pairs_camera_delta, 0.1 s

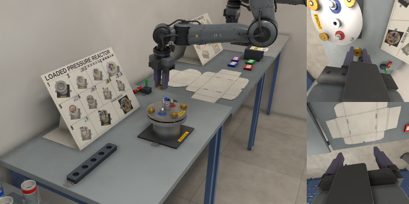R 398 -359 1716, -1 90 43, 46 -38 80, 94. L 32 -69 1353, -1 90 43, -78 -28 56, 26. Base. Camera 1510, 1 -90 -43

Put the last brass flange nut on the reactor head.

R: position x=+0 y=+0 z=+0 | L: position x=+6 y=+8 z=-15 rotation rx=-0.2 ry=-22.1 rz=-10.6 grip=-26
